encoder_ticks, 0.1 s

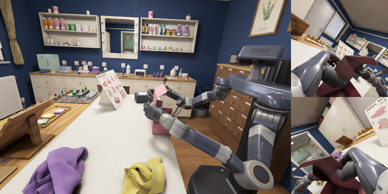R joints 39 59 -51 80 105 -44 29, 614 -70 964, -2 99 -14, 99 4 17, 1, tips 15 30 124, 21 47 124, 4 46 125, -12 45 120, -27 49 109. L joints 44 64 -61 78 126 -40 10, 609 78 961, -6 -99 -15, -96 10 -27, 58, tips 15 -5 125, 21 -78 126, 4 -78 126, -12 -78 122, -27 -81 109. Torso joints 360. Base. Camera 667 796 1251, 0 -95 -32, -100 -1 5
2497,2718,1471,2962,3244,1551,2373,1,15,30,124,21,47,124,4,46,125,-12,45,120,-27,49,109,2553,2774,1353,2931,3485,1590,2156,58,15,-5,125,21,-78,126,4,-78,126,-12,-78,122,-27,-81,109,360,0,0,2048

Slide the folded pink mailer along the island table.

2497,2718,1471,2962,3243,1550,2372,0,15,61,111,19,28,114,6,32,116,-12,44,119,-27,49,109,2552,2773,1354,2928,3485,1591,2154,55,15,-4,125,21,-73,126,4,-72,126,-12,-73,122,-27,-77,109,360,0,0,2048
